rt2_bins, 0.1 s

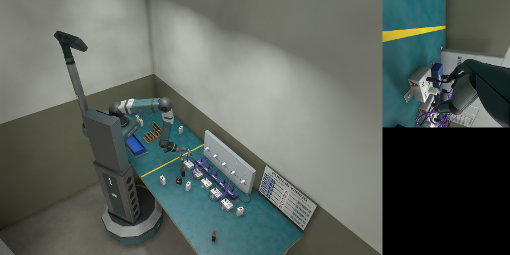R 231 -468 72, -27 -71 -65, 91 -40 6, 19, tips 17 23 106, 17 71 108, 6 44 74. Base. Camera -1055 -1110 1617, 69 33 -65, 45 -90 1

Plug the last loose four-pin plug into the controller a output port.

0 128 128 141 128 128 128 205 128 128 128 128 128 128 128 128 128 128 128 128
